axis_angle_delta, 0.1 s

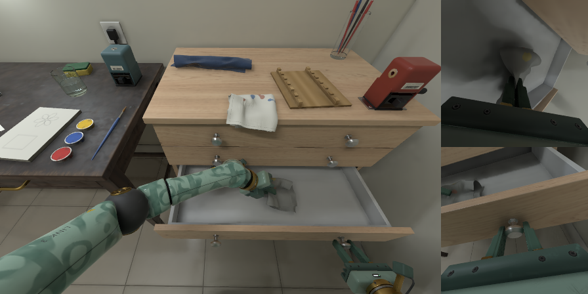R 369 -387 514, 85 0 -53, -1 -100 0, 34. L 539 -190 530, 1 -74 -67, -3 -67 74, 3. Base. Head 0 50. Camera 275 0 1107, 64 0 -77, 0 -100 0

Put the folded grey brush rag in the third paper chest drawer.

right position: -0.4 -0.2 -0.1; rotation: -0.34 0.93 0.09 0.5; gripper: 2.4
left position: 0.0 0.1 0.0; rotation: 0.12 0.99 -0.01 0.1; gripper: 0.4
base: 0.0 0.0 0.0
